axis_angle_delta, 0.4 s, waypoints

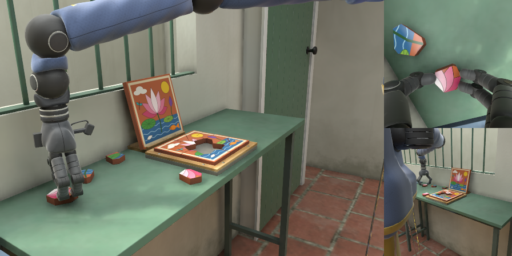R 1001 -49 820, 1 1 -100, -48 88 0, 46, tips 0 -36 160, 15 33 160, -15 33 160. Base. Camera 753 712 1189, -7 -96 -28, -100 8 -2

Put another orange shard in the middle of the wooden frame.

position: -0.2 -0.1 0.9; rotation: 0.12 0.13 0.98 0.3; gripper: 3.1; thumb: 0.0 0.8 -0.3; index: 0.0 -0.6 -0.2; middle: 0.0 -0.6 -0.2
base: 0.0 0.0 0.0
